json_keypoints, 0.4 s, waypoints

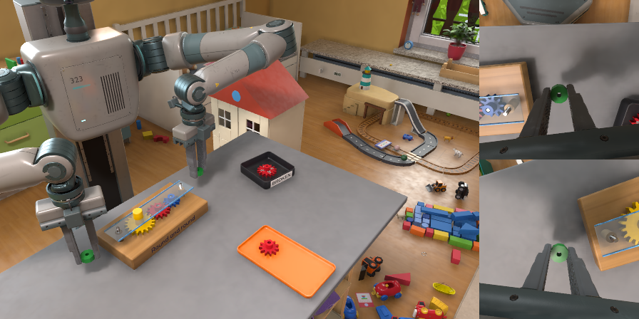R 556 -252 64, 0 0 -100, 26 97 0, 29. L 449 130 67, 0 0 -100, -27 96 0, 29. Base. Camera 1262 -381 738, -64 53 -55, 64 77 -1
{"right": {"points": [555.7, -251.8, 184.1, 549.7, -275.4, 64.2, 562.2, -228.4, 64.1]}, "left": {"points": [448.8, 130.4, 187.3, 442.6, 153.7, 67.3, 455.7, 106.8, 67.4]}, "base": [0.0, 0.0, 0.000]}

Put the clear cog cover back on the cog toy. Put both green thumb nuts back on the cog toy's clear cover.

{"right": {"points": [549.4, -205.4, 244.2, 555.0, -214.5, 124.3, 543.8, -197.5, 124.2]}, "left": {"points": [479.0, 79.6, 243.1, 462.8, 90.3, 123.1, 495.4, 69.5, 123.1]}}
